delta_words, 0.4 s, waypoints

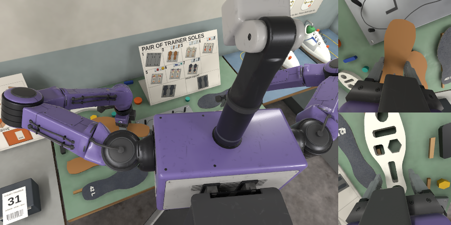R 336 919 723, -6 99 12, 38 13 -91, 75. L -142 887 592, 0 100 0, -13 0 -99, 56. Base. Camera 968, 4 79 61, 100 -5 0

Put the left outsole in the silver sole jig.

R right 0 L right 88 up 1 near 31 cw 31 close 10 B500500500
